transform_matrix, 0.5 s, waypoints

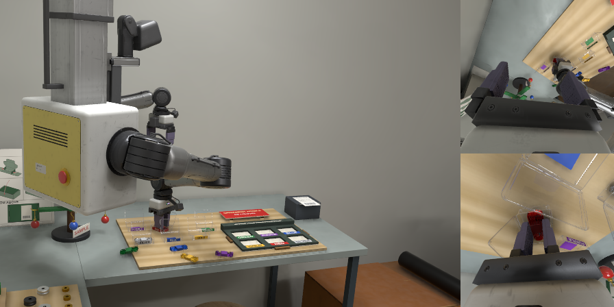R 463 124 798, 0 -1 -100, -100 -6 0, 21. L 585 272 1085, 0 0 -100, 0 -100 0, 94. Base. Camera -846 -1172 1493, 78 59 -22, 61 -79 7
right matrix: 0.055 -0.998 0.002 0.463 -0.998 -0.055 -0.005 0.124 0.005 -0.001 -1.000 0.798; gripper: 0.021
left matrix: 1.000 0.000 0.000 0.585 0.000 -1.000 0.000 0.272 0.000 0.000 -1.000 1.085; gripper: 0.094
base: 0.000 0.000 0.000

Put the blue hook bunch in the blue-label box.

right matrix: 0.108 -0.994 0.001 0.462 -0.994 -0.108 -0.005 0.121 0.005 0.000 -1.000 0.835
